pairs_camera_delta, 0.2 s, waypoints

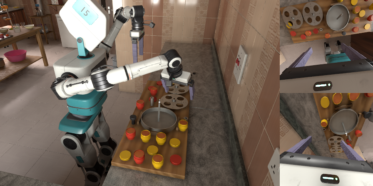R 203 1 1048, 26 56 79, -84 -27 47, 128. L -9 -217 1221, 1 86 51, -24 50 -83, 128. Base. Camera 832, -1 -86 -51

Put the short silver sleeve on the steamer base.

R: position x=+3 y=+5 z=+6 rotation rx=-0.5 ry=+0.4 rz=+0.3 | L: position x=+11 y=+4 z=+13 rotation rx=+0.0 ry=-0.9 rz=-0.5 | base forward=+0 left=+0 turn_left=+0.0
